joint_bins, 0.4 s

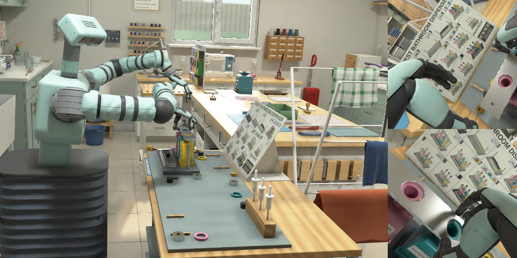R joints 92 14 -68 86 82 -110 123, 502 120 159, 1 5 -100, 100 0 1, 25, tips 13 15 90, 13 68 90, 5 38 53. L joints 75 84 -46 114 109 -83 55, 497 259 275, 0 0 -100, -94 34 0, 61, tips 13 -3 105, 20 -76 106, 6 -76 105. Torso joints 249. Base. Camera 198 -1735 631, 18 95 -24, 98 -17 5

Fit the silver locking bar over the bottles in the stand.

127 128 127 130 127 128 130 30 128 128 128 128 128 128 128 128 128 128 128 128 129 128 128 129 193 128 128 128 128 128 128 128 128 128 128 128 128 128
